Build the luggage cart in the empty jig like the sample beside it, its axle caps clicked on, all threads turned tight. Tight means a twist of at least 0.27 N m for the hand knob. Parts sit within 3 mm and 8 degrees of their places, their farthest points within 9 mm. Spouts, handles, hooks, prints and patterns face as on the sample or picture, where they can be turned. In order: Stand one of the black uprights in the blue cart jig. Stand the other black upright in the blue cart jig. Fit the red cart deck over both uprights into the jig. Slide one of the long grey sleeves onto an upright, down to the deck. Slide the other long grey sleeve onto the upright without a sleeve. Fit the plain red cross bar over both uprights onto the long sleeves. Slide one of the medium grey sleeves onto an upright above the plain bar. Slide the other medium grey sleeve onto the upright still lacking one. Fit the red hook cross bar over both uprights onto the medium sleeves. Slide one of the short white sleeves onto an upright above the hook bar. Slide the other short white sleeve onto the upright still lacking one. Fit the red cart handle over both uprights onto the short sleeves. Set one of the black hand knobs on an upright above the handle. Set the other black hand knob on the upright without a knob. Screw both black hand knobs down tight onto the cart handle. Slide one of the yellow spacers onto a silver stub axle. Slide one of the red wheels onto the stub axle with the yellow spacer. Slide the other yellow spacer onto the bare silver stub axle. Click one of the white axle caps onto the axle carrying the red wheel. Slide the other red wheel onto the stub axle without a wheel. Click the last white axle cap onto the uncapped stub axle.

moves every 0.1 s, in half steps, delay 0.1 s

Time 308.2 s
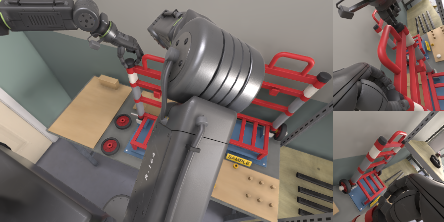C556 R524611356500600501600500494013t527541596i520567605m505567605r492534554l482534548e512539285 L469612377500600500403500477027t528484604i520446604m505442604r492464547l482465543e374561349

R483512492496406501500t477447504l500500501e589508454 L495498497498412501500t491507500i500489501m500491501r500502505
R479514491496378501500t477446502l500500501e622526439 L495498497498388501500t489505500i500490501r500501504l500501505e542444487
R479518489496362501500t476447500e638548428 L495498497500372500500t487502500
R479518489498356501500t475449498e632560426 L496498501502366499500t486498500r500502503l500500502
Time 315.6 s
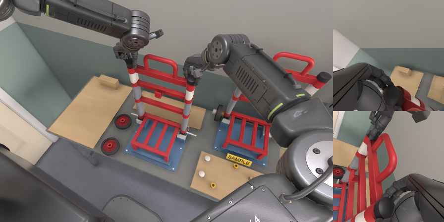C556 R522612355500600499454500589030t512517604i520559605m505560605r492534555l482532550e552563263 L468612377499600500561500420032t513483605i520438606m505438606r492466555l482467550e417536333

R498498499499592498500t503521494m500490497l501500498 L498500499499590498500l501500498
R498498499502600499500t505524493i498487497m500486496r500500498l501500498 L499500498499600498500t500477492i499515496m500513495l501500498e401514539
R501498498502596499500t507526491i498486496m499484494r500500498 L499500496500594500500t497474491i498517495r500500498l501499498e398532545
R504498499502568501500t509529489i498487496m499481493r500500498l500500498e471462514 L501500498500568500500t493471489i498519495m501512495r500500498l500500498
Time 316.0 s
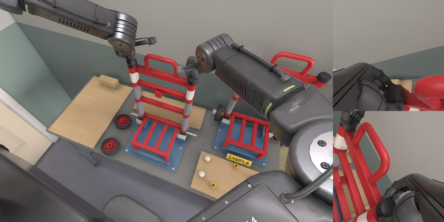C556 R521612355501600499499501600026t507520603i520556605m506562605r492534552l483533547e547552263 L467612377500600500519500402027t522480604i520439606m504443605r492466553l483467547e403536338

Rt512530489r500500498l500500498 Lt489471489m501510496r500500498l500500498
Rt515530489r500500498l500500498 Lt485471489i500519494r500500498l500500498
R507498496500506500500t518530489i498491497r500500498l500500498 Lt483472489r500500498
R505498495 Lt482472488r500500498l500499498
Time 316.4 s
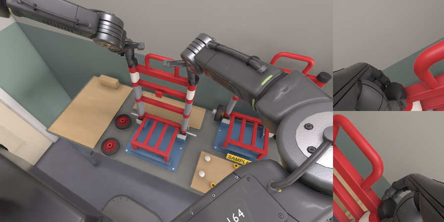C556 R521612356500600500520500598025t503521603i521554605m507562605r492533550l483533545e545549264 L467612377500600500497500400025t525479604i518439605m504444604r492466550l482467545e397539340

Rt519530488m497480492r500501498l500501499 Lt481471488r500499498
Rt520531487i497490496
R503498497500506500500 L503502497500504500500
R503498497500514500500t521531487r499501499l500501499 L503502497500512500500e485518514
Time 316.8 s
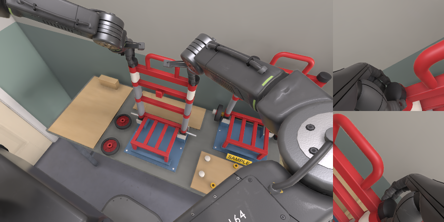C556 R521612356501600500520500598025t504521603i521554604m506562605r492534548l482533544e545549264 L467611377500600500497500400025t524479604i518438605m504444604r492466548l482466543e397539340

R505498497500528500500 L505502495500522500500t482471488r499499499l500499499e473528522
R505498497501542502500 L503502495500534500500
R503498497500550500500t521531487r500501500l500501500 L503504497499540498500e457536524
R507498496500542500500t496519492i499489497m500481494 L502504499500532500500
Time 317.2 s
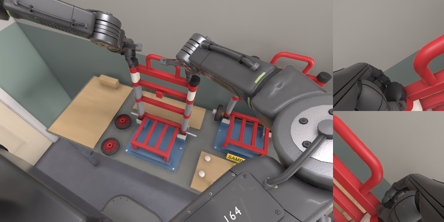C556 R521612356500600500533500594000t524540597i519548602m504558605r491535547l482534543e543548266 L468611376500600501487501401026t523481604i519439605m504446604r491465547l482465542e394541342

R506498492t492506499m500483494r500501500 Lt483468487i500517496m502505498r500499500
Rt492506499i499490497m500483493 L504504499500510500500
Rt493510496i499489496m499482492
R506500490i498488496m498481492
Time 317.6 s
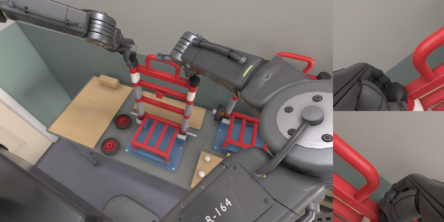C556 R521612356501600500546499589000t524543598i519547603m508555605r491536547l482535543e540546268 L467611377500600501477501403026t524482604i519440605m504447604r491464547l482465542e390544344

Rt493511494m497480492
Rt494507496i499491496m497484493 L504506499498502501500t498484496i500508499m500501500
R502500491499498502500t493492503i501504500m497498498r500500501l501498502 L505506495499496502500t519511504i499495501m499497501
R499498490499496502500t490474506i502519502m497512501r500498506l501498505 L504506491499490502500t517520507i500492502m499496502
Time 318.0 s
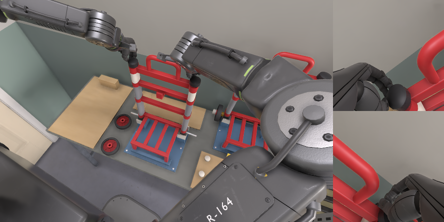C556 R522612356501600500547499588000t522542598i519547604m508551604r491536547l482535544e540546267 L468611378501600501476501403005t503466599i519448604m505449603r491464547l482465542e389544344

R499498490499494502500t490467506i501522501m498518500r500498507l501498506 L503506489499482502500t515518505i500490502m499496501
R502498493500492500500m499517501 L506502492500482500500t510511501i499494500m499496500
R503500497500490500500m499509500r500500503l500500502 L505500497500486500500t509508501i499496500m499496500
R501500498500488500500l500500501 L503502497t510515501i500491500m500489501r500501503l500501503
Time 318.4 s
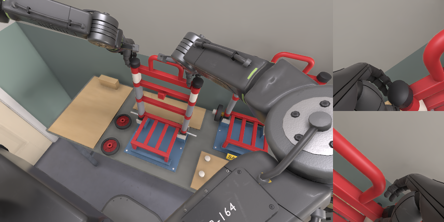C556 R522612355501600500543500590046t513511604i520568605m505569605r492534554l482533549e541546267 L468611377500600501483501401027t512480603i519437605m504444604r491464547l482465542e392544344

R499500498500482500500r500500501 Lt508519500i501490500m501486501l500501502
R501500496501482502500 Lt506519500i501493500m501488501r500501506l501502505
Lt503512499i501498500r500501504l500501502
Lt496500500r500500503l501502503
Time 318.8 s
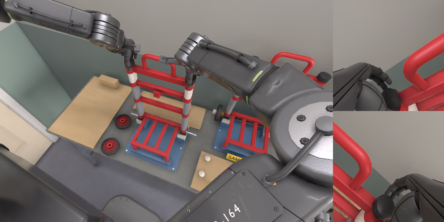C556 R522612355500600500536500593048t513509604i520569605m505570605r492534555l482533550e542547266 L468612377500600501485501401056t519498604i520428605m505431605r492465552l482467546e392544344

Lt495494500r500500502l500501502
Lt495493501
Ll500500501
Lr500500501l500500501
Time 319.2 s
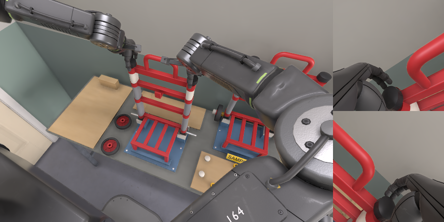C556 R522612355500600500534500594048t513509604i520569605m505570605r492534555l482533550e543548265 L468612377500600501485501401052t513494605i520429605m505429605r492466554l482468549e392544344

hold
R499498496
Lr500501501l501499501
R497498497 L499498496
hold
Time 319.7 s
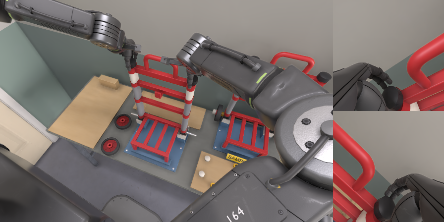C556 R522612355500600500534500594048t513509604i520569605m505570605r492534555l482533550e543548265 L468612377500600501485501401051t513493605i520429605m505429605r492466556l482467550e392544344

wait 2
R501498498t500503500i500497500m500497500 L499500498
Rt500506500i500495500m500495500
R503498497500502500500i500495500
R501498498500504500500t500505500i500496500m500495500
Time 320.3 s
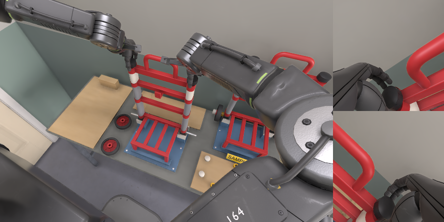C556 R522612355500600500534500594039t513513604i520565605m505566605r492534555l482533550e543548265 L468612377500600501485501401051t513493605i520429605m505429605r492467556l482467550e392544344

R501498498499506498500t500504500i500496500m500495500
R499498498499510498500t500504500i500496500m500495500
R499500498500520500500t500501500i500496500m500495500
R499500498500536500500t500499500i500501500m500495500e487500520
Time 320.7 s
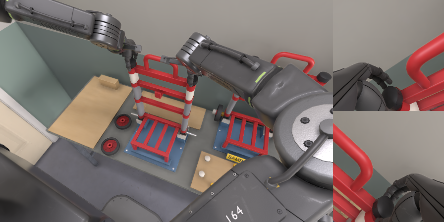C556 R523612355500600500539500592032t512516605i520561605m505560605r492534555l482533550e542547266 L468612377500600501485501401051t513493605i520429605m505429605r492467556l482467550e392544344

R499500496500560500500t500501500i500501500m501500500
R499500496500582500500t501514497i499495499m500496498r500500499l500500499
R497498497499590498500t502526493i499487497m500489495r500500497l500500498
R497498497499584498500t504532489i498483496m499484494l501500498e442486555
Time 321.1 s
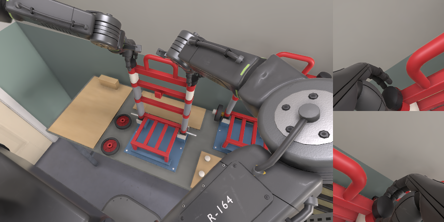C556 R523612355499600499571501571029t511518604i520560605m505559605r492534554l482533549e537546272 L468612377500600501485501401051t513493605i520429605m505429605r492467556l482467550e392544344

R498496499501560498500l501500498
R498496499t508531489i498484496m499485495r500500498l501501498
Rt511530488r500500498
Rt513531488m500485494r500500498l500500498
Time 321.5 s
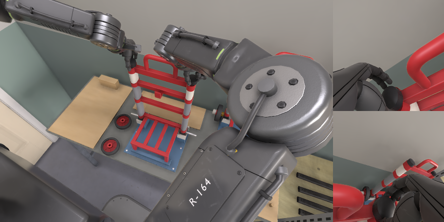C556 R523612355500600500586500550025t506520604i521558605m504557605r492534551l483533547e532544276 L468612377500600500485500401051t513493605i520429605m505429605r492467556l482467550e392544344

Ri497485495r500500498l500500498
hold
Rt513530488i496484495r500501498l500501498
hold
R498496499t514531488r500501498
hold
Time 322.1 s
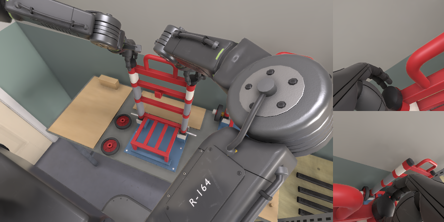C556 R523612355500600500586500551025t508520604i521559605m506557605r492535547l482535543e532544276 L468612377500600501485501401051t513493605i520429605m505429605r492467556l482467550e392544344

Rt515531488r500501499l500501499
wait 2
R498496499498516501500t516531487r499501500
R496496499498532501500e465492524
R496496499500554500500e446488537
R496496499500564500500
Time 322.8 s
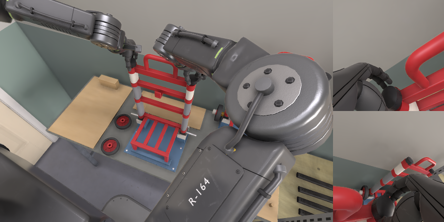C556 R523612355500600499590500543025t508520604i521559605m506556605r491536547l482535543e528543278 L469612376500600501485501401051t513493605i520429605m505429605r492467556l482467550e392544344

R496496499500552500500t518531487i497483494
R496496499500532500500
Rt521531487i496482494
hold
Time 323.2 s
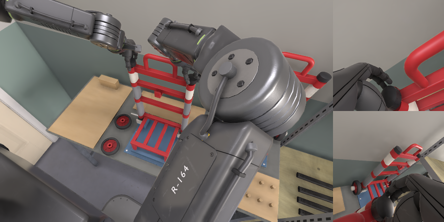C556 R523612355500600500598500520023t505521603i522558605m506556604r491536547l482535543e524543282 L468612377500600501485501401051t513493605i520429605m505429605r492467556l482467550e393543344

Rt515529487i496475492m499491498
Rt512527488i497473491m500499502 L497498497498500501500m501503500
Ri497472490m500503503 Lm501504500
Li500502500
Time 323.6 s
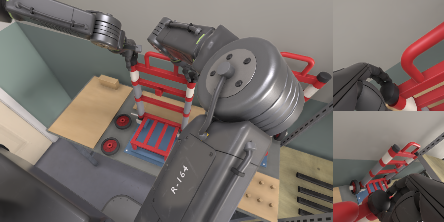C556 R523612355500600500598500518012t514527603i520561606m505543601r491536547l482535543e524543282 L469612377500600500485500401054t513493605i520428605m505426605r492467556l482467550e393544344

R498500501500502500500 L498500499m500506500
R499498502t507525488i503479493m500493496 Li499505500
Lm500509500
Rt503514495i502489497m500498499 Lt500497500i499501500m499501500
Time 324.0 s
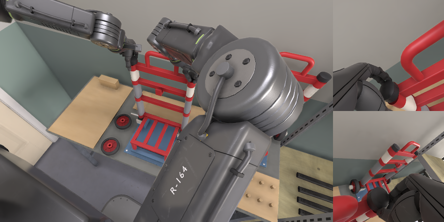C556 R523612354500600499598500517005t518530603i516554605m505541600r491536547l482535543e524543282 L468612377500600500485500401056t513493605i521425605m506423606r492467556l482467550e393544344

Rt499501499i498498499m500504502 Li499500500m499500499
R498500507500498500500t499499500i498501500m500506503 Lm500500499
R497500505500496500500t500499499i498501499m500505502 Lt500497499m500500499
R499500502500494500500t501499500i499501500m500505502
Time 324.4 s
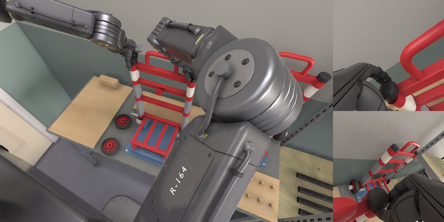C556 R523612354500600499598500517009t517528603i514557605m504542601r491536547l482535543e524543282 L468612376500600500485500401055t513491605i521424605m505422605r492467556l482467550e393544344

R499498502500492500500t501498500i499501500m500505501 Lt500497499
R498498501500492500500t500490501i501509500m500515503r500498502l500499503 Lt500496500
R498498501500492500500t498482501i504516500m500520504r500499502
R498500499500492500500t497484500i505516499m501520503r500499506l500498505 L498498499t499497500
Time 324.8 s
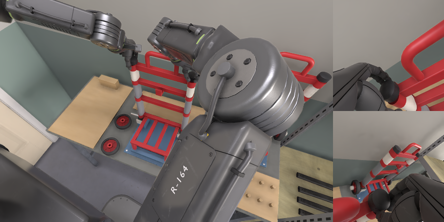C556 R523612355500600499598500521024t516522604i514565605m504551603r491535548l482534544e524543282 L468612377500600500485500401050t513486604i520425605m505422605r492467556l482467550e393544344

R498500499500490500500t497492500i505507499m501516501r500499505 Lt499497500m500500501
R499500496500484500500t498499500i503498500m501508500r500500503l500500502 Lt500501500i500501500m500501501
R499498496500472500500i502494500m501502500r500500502l501500501e512496484 Lt500496499i500504500m500504500r500500499l500500499
R501498498500450500500i500494501m500498501r500500502l501500501 Lt501489498i499507500m500507499r500500497l500500498
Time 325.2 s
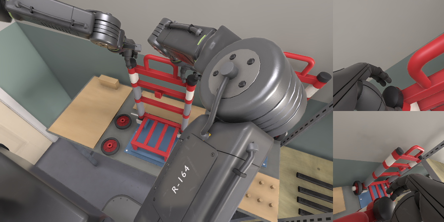C556 R522612355500600499596500528049t513510604i520573605m505570605r491534553l481533548e526543280 L468612377500600500485500401048t513485604i520426605m505422605r492467556l482467550e392544344

R499498498500424500500i500495500 Lt501483497i499509500m500510499
R499498498501402502500m500499500l500500501 Lr500500497l500500498
R499498498501388502500l500500501e588534435 Lt500485496i500508499m500508499r500500498l501500498
R499498498501382502500 Lt500490498i500508499r500500498
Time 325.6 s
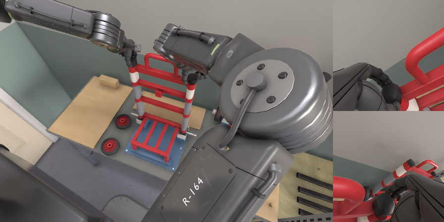C556 R522612355500600499577501564044t513511604i520568605m505568605r491534555l482533549e535544272 L468612376500600500485500401031t514476603i519432605m505432604r492467553l482467548e392544344

R499500498502380501500 Lt500489497i500509499r500500498l500500498
R499498498502382501500 Lt500487496m500505499r500500498l500500498
R499498498502386501500e557560464 Lt501485496r500500498
R500498500502400501500 Lt501484495i499509499m500506499r500500498l500499498
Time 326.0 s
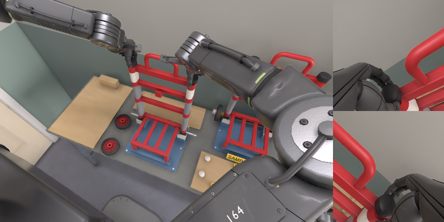C556 R522612355500600498530501596044t513511604i520568605m505568605r491534555l482533550e545550265 L468612376500600500485500401030t514476604i520434605m505433604r492467551l482467546e392544344

R498498501504422501500 Lr500499498
R498498501502448501500
hold
R498500499500488500500
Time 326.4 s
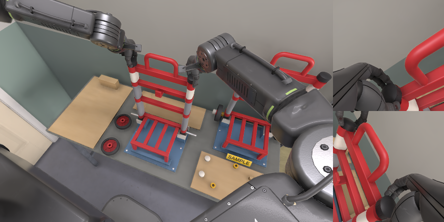C556 R522612355500600500482500598044t513511604i520568605m505568605r491534555l482533550e551558262 L468612377500600500485500401029t514476604i520435605m505434604r492466548l482466544e392544344

R498500499
R498500499 Lr500499499l500499499
hold
Rt500502500i500498500m500498500
R499500502t500505500i500495500m500495500
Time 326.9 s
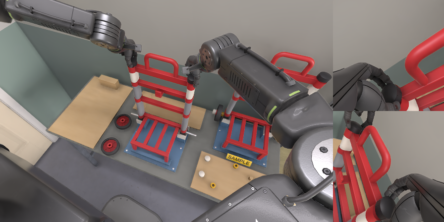C556 R522612356500600500477500597044t513511604i520567605m505568605r491534555l482533550e551560262 L468612376500600500485500401029t514476604i520435605m505434604r492465547l482465543e392544344

R502500506 Lr499499500
R502500508500502500500t500504500i500495500m500495500
R501500504500506500500t500504500i500496500m500495500
R498500501500508500500i500496500m500495500
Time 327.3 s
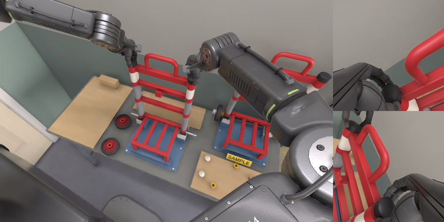C556 R523612357500600500478500597033t513516604i520561605m505561605r491534555l482533550e551560263 L468612377500600500485500401029t514476604i520435605m505434604r491464547l482465543e392544344

R498498499500508500500t500499500i500496500m500495500
R498500499500508500500t500505499i500499500m500498499
R499500498500510500500t502522495i499492498m500491497r500500498l501500499
R499500498502522499500t504536487i498485496m499485494l501500498
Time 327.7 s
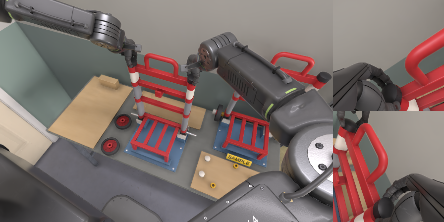C556 R523612357500600500482500598030t513517604i520559605m506559605r491534555l482533550e550559263 L468612376500600500485500401029t514476604i520435605m505434604r491464547l482465543e392544344

R499498498502536499500t505539483i498482494m499482492r500500497e483468505
R499498498499564498500t505539482i498480493m499479491l501500498
R499498498499590498500r500500498l501500498
R501498498499610498500t509538482r500500498
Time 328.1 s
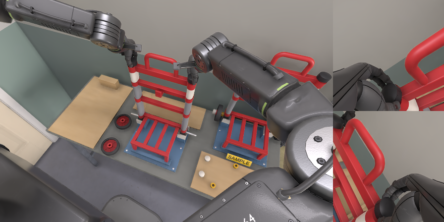C556 R522612357500600499504501600027t508520604i522557605m507560605r491534552l483533547e548555264 L468612377500600500485500401029t514476604i520434605m505434604r491464547l482465543e392544344

R504498499502620499500t513538482i496483494m497477490r500500498l500500498e433448551
R505498497502622499500t518538482r500500498l500500498
R509496496501620498500t523538482i495486495m497475489r500500498
R505496495499590498500t523538482i495484494m500477490r500501498l500501498
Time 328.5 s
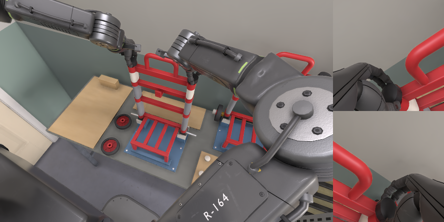C556 R522612357499600500562500578023t501522603i523556604m503559605r492534550l482533545e539546270 L468612377500600500485500401029t514476604i520435605m505434604r491464547l482465543e393544344

R499496496499554498500t523537481i495482493m498479490r500501498
Rt525537481i495481493m495478490
Ri494479492m502482491r500501499l500501499
R497496497498506501500t525535482i494478491m504485493r500501499
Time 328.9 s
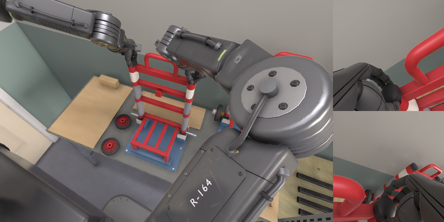C556 R523612357501600501582499557019t500524602i523558605m501554604r492535548l482534543e533545276 L468612377500600500485500401029t514476604i520434605m505434604r491464547l482465543e392544344

Ri494476490
hold
Rt512520493i495485495m500494497 Lt501493498i500506499m501505499
Rt500502500i497498500m500501501 Lt501500500i500501500m500501500
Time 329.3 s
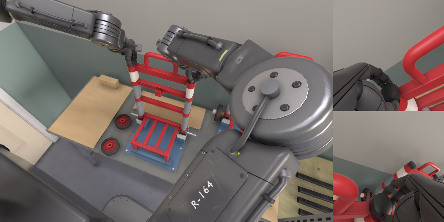C556 R524612356501600500584499555017t507525602i525558605m504550603r492536547l482535543e532544276 L468612377499600500486500401029t513473603i519433605m504431605r491464547l482465543e392544344

Rt498499500i498501500m500503500 Lt500501500i500499500m500499500
Rt500498500i499501500m500503500 Lt500502500i500499500
Rt501498500i499502500m500502500 Lt500502500i500498500m500499500
Rt502498500i499502500m500502500 Lt500503500i500498500m500498500
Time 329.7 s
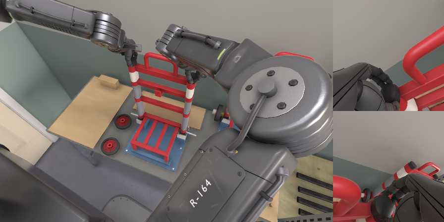C556 R523612356500600500584500554024t503522602i522561606m503555604r492536547l482535543e532545276 L468612377500600500485500401033t513476603i520431605m504430605r491464547l482465543e392544344

Rt505491501i499507500m501508501r500499502l500500501 Lt500512501i500494500m501493500r500501502l500501501
Rt508484502i499512500m501517501r500499505l500499504 Lt500514501i500496500m501494500r500501503l501502504
Rt511481501i499512500m502520500r500499505l500499503 Lt500512501i500499500m501497500l500501503
Rt510485500i499506500m501511500r500500503l501498503 Lt500507500i500503500m501502500r500501505l500501505
